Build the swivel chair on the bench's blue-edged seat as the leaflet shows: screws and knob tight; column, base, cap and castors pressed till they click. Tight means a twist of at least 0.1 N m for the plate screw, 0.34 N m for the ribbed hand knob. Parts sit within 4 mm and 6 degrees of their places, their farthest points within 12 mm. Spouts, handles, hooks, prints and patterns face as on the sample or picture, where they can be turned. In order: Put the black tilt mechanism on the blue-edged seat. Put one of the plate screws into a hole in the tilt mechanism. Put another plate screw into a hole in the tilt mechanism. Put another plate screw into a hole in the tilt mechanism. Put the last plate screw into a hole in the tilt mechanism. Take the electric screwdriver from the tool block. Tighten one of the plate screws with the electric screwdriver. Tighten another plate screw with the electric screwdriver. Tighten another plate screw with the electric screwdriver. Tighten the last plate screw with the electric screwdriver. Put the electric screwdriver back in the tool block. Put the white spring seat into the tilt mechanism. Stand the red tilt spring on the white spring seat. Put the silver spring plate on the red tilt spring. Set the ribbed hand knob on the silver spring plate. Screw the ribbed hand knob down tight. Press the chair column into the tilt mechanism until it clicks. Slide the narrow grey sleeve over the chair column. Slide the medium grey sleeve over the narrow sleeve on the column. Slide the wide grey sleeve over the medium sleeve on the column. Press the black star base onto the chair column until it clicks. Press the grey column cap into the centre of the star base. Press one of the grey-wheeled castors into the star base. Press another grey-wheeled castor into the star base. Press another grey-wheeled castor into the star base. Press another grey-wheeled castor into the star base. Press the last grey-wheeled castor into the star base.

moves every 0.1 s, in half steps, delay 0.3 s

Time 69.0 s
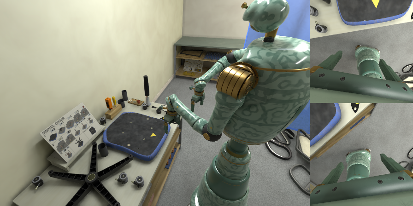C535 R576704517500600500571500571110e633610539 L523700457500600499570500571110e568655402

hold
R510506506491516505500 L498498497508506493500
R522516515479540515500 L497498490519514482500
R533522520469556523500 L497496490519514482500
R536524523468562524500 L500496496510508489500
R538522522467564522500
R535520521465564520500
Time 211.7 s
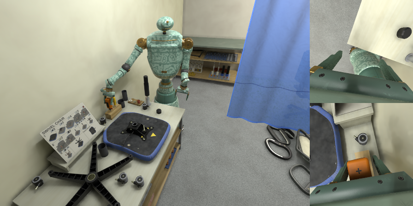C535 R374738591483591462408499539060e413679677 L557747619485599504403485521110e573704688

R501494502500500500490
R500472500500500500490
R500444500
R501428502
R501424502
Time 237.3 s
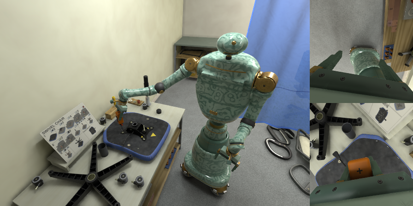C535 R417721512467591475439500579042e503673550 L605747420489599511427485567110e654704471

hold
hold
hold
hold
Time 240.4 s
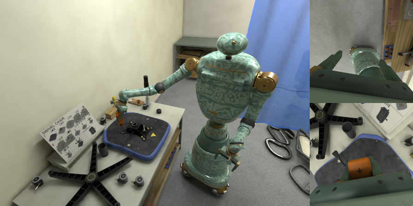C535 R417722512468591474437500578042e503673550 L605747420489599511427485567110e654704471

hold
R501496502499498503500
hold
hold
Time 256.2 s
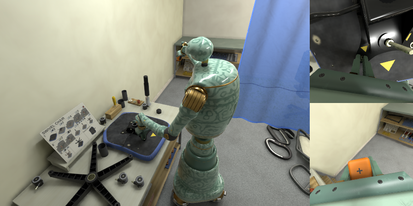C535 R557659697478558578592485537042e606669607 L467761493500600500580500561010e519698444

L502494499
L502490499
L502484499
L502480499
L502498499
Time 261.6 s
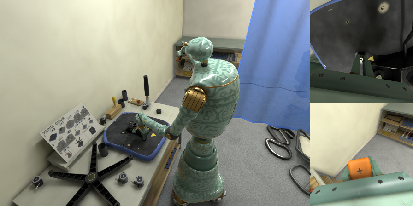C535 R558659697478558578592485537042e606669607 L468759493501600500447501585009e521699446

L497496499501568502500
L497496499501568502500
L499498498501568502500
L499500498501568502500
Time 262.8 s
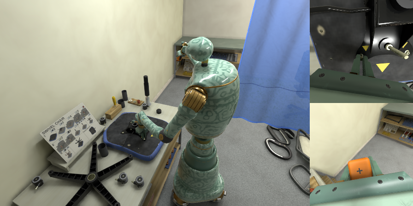C535 R558659697478558578592485537042e606669607 L467758493501600500566500575009e512696437

L501502497
L501504497
L501506497
L501510497
L501500497
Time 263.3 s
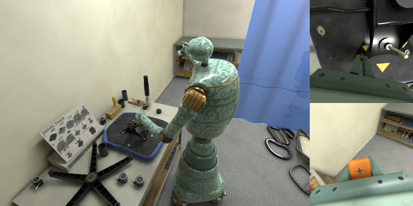C535 R557659697478558578592485537042e606669607 L467758493500600500566500575009e512696437

hold
hold
hold
hold
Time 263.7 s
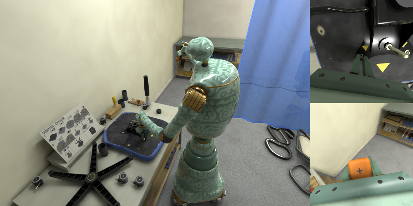C535 R558659697478558578592485537042e606669607 L467758493500600500566500575009e512696437

hold
L501484497
L502472499
L502480499
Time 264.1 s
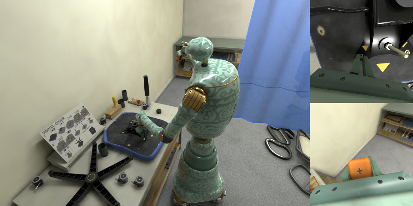C535 R557659697478558578592485537042e606669607 L467758493500600500566500575009e512696437

L502494499
hold
hold
L503506501504500502500
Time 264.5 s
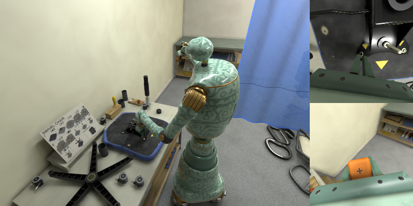C535 R557659697478558578592485537042e606669607 L468754493500600500566500575009e512696436

L503514501507500505500
L502510499506500503500
hold
hold
L500500500
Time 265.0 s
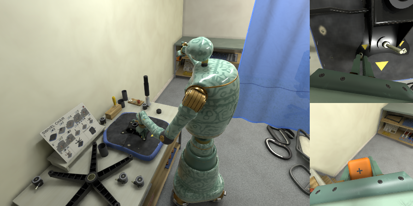C535 R557659697478558578592485537042e606669607 L468756493498600503566499575009e513696435

hold
L500504500
L499508498
L499510498
L500510500
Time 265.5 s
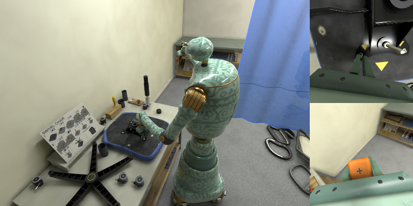C535 R557659697478558578592485537042e606669607 L468756493498600504566499575009e513697434

L502510499
L500500500
L499494498
hold
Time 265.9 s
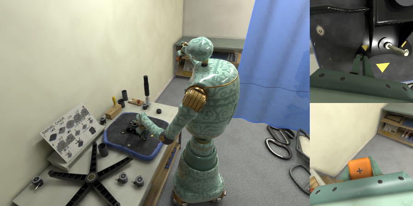C535 R558659697478558578592485537042e606669607 L468758493498600503566499575009e513696435

hold
hold
hold
L500500500
L500502500
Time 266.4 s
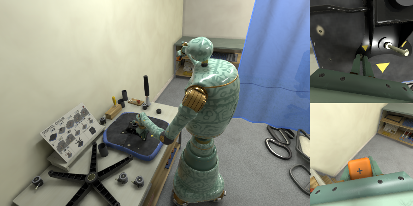C535 R557659697478558578592485537042e606669607 L468758493498600504566499575009e513696435

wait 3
L500500500
L500504500
L500506500
L500506500
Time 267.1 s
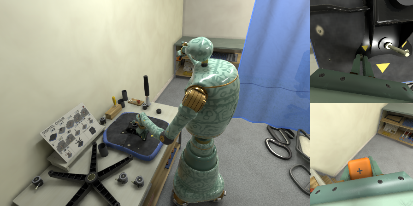C535 R557659697478558578592485537042e606669607 L468759493498600504566499575009e513696435

L500506500
L500506500
L500506500
hold
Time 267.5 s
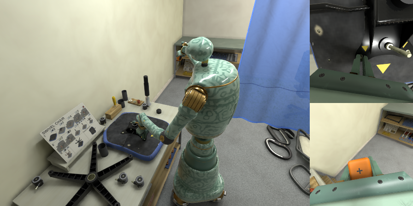C535 R557659697478558578592485537042e606669607 L468760493498600504566499575009e513696435

L500500500
hold
hold
hold
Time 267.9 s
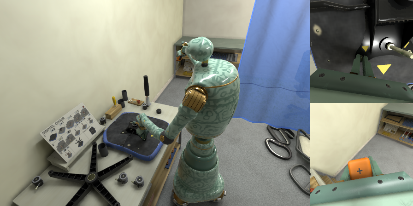C535 R558659697478558578592485537042e606669607 L468761493498600503566499575009e513696435

hold
hold
L500500500502500499510
L500500500502500499509
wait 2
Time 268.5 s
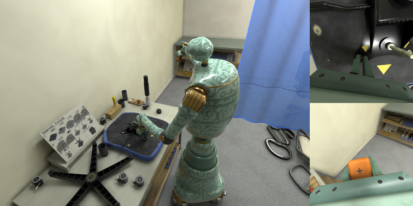C535 R557659697478558578592485537042e606669607 L468761493498600503566499575009e513696435

L499490498
L499468498
L501442497501500502500
L501418495
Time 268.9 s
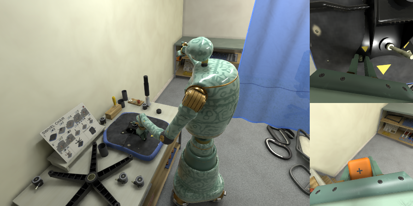C535 R557659697478558578592485537042e606669607 L468761494498600504566498575018e513696435

L502414476501498506500
L502434441504496511500
L504458407506494515500
L506472392506494515500
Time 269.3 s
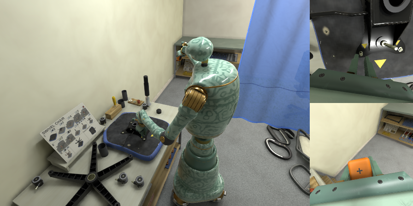C535 R557659697478558578592485537042e606669607 L468749493497600505566498575018e514697433

L507476389504496511500
L505478390502496508500
L505476390504496507500
L507474389503496505500
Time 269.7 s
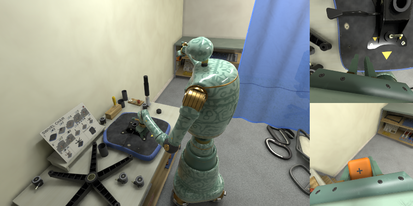C535 R557659697478558578592485537042e606669607 L468738476487599508563502577018e520698416

L506478408502496503500e532466421
L503488450
hold
L499500498
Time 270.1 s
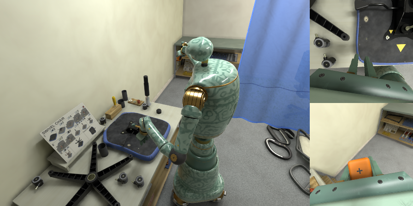C535 R557659697478558578592485537042e606669607 L470733453481598511561503579018e527692394

hold
R498496497
R482502490500496500500
R447516473497488499500
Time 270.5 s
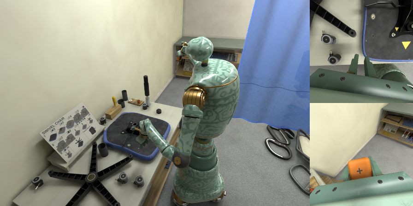C535 R557659697478558578592485537042e606669607 L470731447480597511560504580018e529690389

R406530451494476497500
R368540422493466495500
R342548393490458494500e465516492
R327558363488450495500e461516493
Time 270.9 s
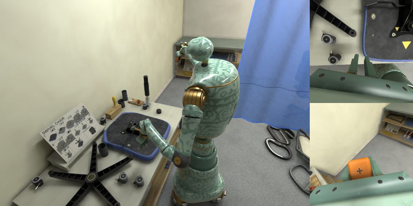C535 R552661695475559577590485540042e604669607 L470731447480597511560504580018e529690389

R327560335487446494500e456518489
R338558314487444494500e451516487
R360550309486444492500e452512486
R389546315487448494500e456510489
